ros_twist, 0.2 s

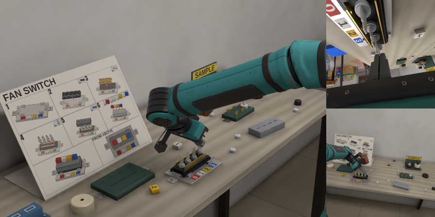R 474 -154 69, -9 -68 -73, 99 -14 0, 1. Camera -122 951 715, 50 -77 -39, -84 -54 -3

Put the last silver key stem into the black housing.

twist: {linear: {x: 0.001, y: 0.002, z: -0.025}, angular: {x: 0.00, y: 0.00, z: 0.00}}
gripper: {position: 0.000}
